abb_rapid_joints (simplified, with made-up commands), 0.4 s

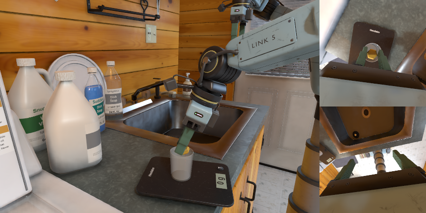R joints 116 12 -85 95 -64 98 -94, 356 15 356, 0 0 -100, 0 -100 0, 110. L joints 45 102 -65 118 72 -53 47, 344 527 102, 34 13 -93, 34 -94 0, 31. Torso joints 385. Camera 133 959 337, 52 -81 -27, -84 -54 0
T_ROB_R: MoveAbsJ [115.9,11.8,-84.9,94.6,-63.6,97.7,-94.2], v10, fine, tool0;
T_ROB_R: g_MoveTo 110.0;
T_ROB_L: MoveAbsJ [44.7,101.9,-65.2,118.0,71.5,-52.6,46.9], v10, fine, tool0;
T_ROB_L: g_MoveTo 30.9;
Set_torso [385.0];

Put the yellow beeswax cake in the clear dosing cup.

T_ROB_L: MoveAbsJ [44.8,102.0,-65.1,118.1,71.7,-52.8,46.8], v10, fine, tool0;
T_ROB_L: g_MoveTo 43.9;
